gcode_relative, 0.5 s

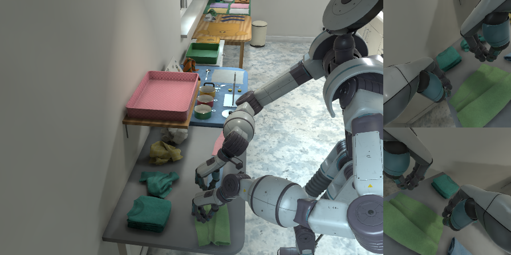R 558 238 865, 0 0 -100, 97 23 0, 0, tips 21 47 153, 31 66 156, 5 65 155. L 546 398 864, 1 0 -100, -99 11 0, 0, tips 20 -50 152, 31 -65 155, 6 -63 154. Base. Camera 456 1285 1892, 13 -82 -56, -99 -15 -1

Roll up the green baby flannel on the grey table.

T1 G91 G1 X6.9 Y1.8 Z-12.3 A0.0 B-0.6 C1.8 S17.4
T1 M100 (thumb) 0.6 -9.8 0.7
T1 M100 (index) -0.7 12.3 -0.7
T1 M100 (middle) 0.0 13.4 -0.3
T2 G91 G1 X2.4 Y1.7 Z-12.3 A0.0 B-0.3 C1.6 S28.4
T2 M100 (thumb) 0.6 20.6 1.4
T2 M100 (index) 0.7 -20.1 2.0
T2 M100 (middle) 0.4 -17.9 0.7
